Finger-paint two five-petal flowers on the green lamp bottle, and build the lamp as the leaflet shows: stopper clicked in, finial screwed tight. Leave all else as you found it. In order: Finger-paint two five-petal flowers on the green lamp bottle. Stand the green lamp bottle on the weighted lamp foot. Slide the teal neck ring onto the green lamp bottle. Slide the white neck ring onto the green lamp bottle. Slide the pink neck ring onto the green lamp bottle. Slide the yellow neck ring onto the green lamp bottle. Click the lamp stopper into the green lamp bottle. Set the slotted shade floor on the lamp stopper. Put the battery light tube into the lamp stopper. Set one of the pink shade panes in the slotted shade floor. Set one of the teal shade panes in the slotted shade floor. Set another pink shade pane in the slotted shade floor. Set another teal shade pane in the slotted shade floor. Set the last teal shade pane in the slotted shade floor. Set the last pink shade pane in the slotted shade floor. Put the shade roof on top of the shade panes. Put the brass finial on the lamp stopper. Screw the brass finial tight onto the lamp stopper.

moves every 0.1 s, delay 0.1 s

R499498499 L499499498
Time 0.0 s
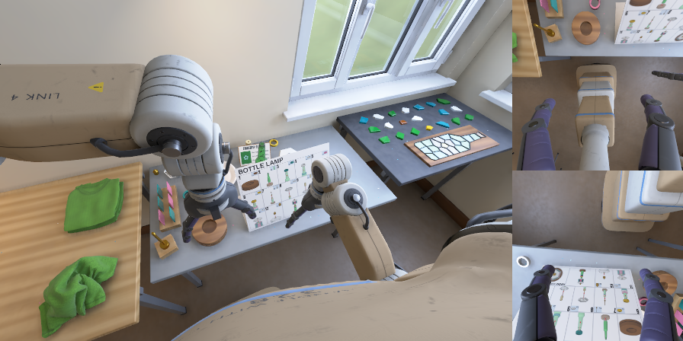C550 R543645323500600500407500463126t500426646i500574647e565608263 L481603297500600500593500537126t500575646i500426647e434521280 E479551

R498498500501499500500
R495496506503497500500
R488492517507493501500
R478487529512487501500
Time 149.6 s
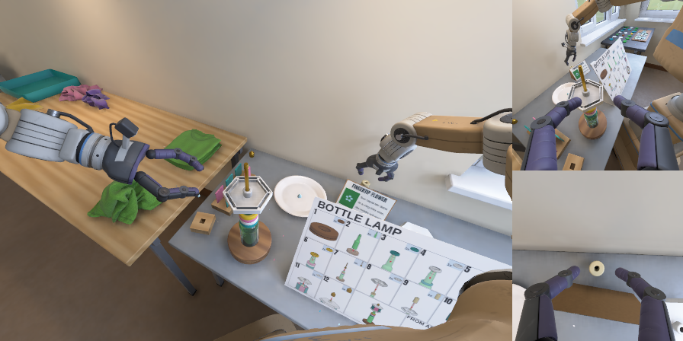C544 R613642387520591537588500453053t500465646i500535647e607547316 L470572319588547506506501400048t500532646i500468646e394554266 E480545

R498502500
hold
hold
hold
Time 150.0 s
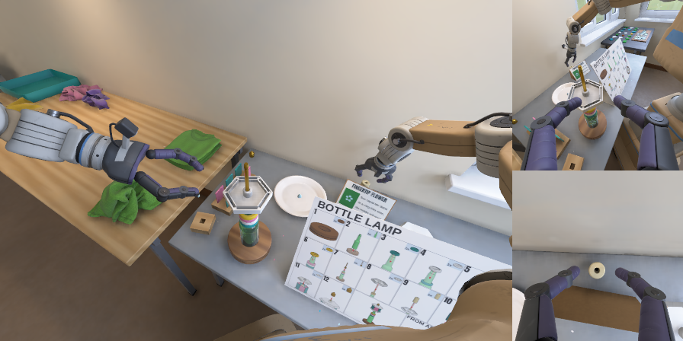C544 R613643388520591537589500454053t500465646i500535647e607548316 L470572319588547506506501400048t500532646i500468646e394554266 E480545

hold
hold
R498497498
hold
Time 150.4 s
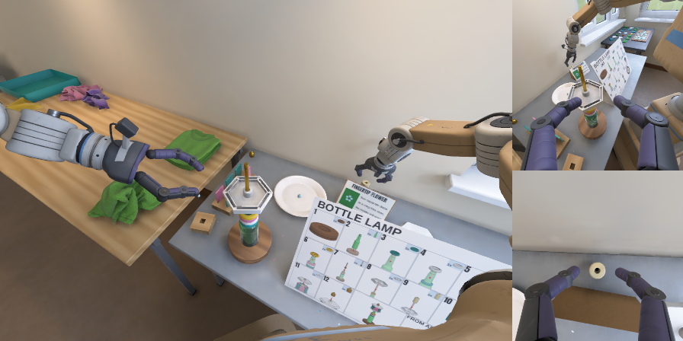C544 R612643388520591537589500454053t500465646i500535647e607548316 L470572319588547506506501400048t500532646i500468646e394554266 E480545

hold
hold
R500506499
R500515499
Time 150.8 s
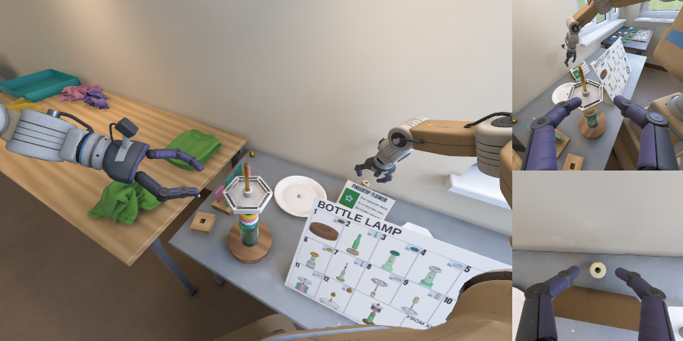C544 R612643388520591537589500454053t500465646i500535647e607548316 L470572319588547506506501400048t500532646i500468646e394554266 E480545

R500520499
R499521499
R499517498
R500512497
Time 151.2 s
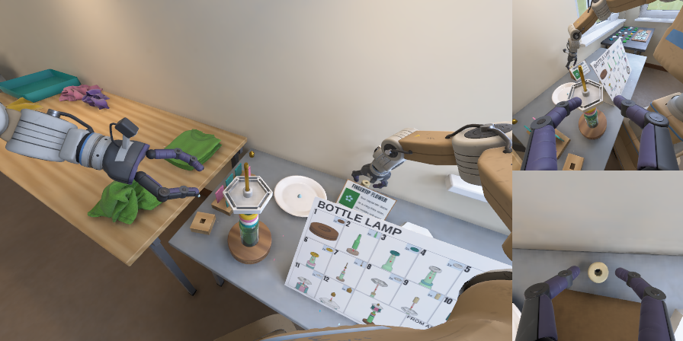C544 R612653388520591537589500454053t500465646i500535647e602555318 L470572319588547506506501400048t500532646i500468646e394554266 E480545

R500505498
R500501498
hold
Rt500505500i500495500
